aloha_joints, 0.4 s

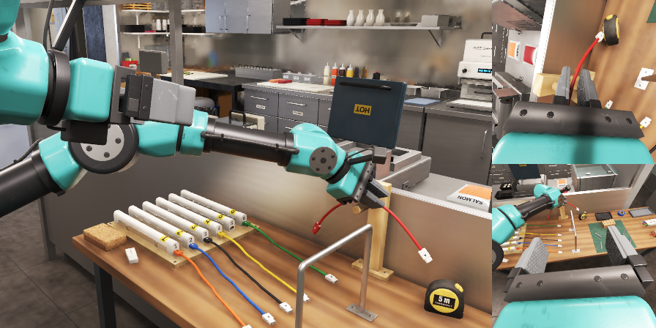R joints -32 -29 127 100 -40 58, 343 -244 1321, 96 -6 -26, -2 -99 15, 94. L joints -31 68 44 -16 26 123, 874 -201 1065, 64 -48 -61, -74 -16 -65, 15. Camera 103 -666 1404, 63 72 -30, 75 -66 1
[-0.539, 1.190, 0.772, -0.276, 0.455, 2.151, 0.16, -0.555, -0.500, 2.221, 1.740, -0.691, 1.019, 1.00]

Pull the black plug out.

[-0.562, 1.113, 0.866, -0.307, 0.455, 2.204, 0.28, -0.556, -0.500, 2.221, 1.740, -0.693, 1.019, 1.00]
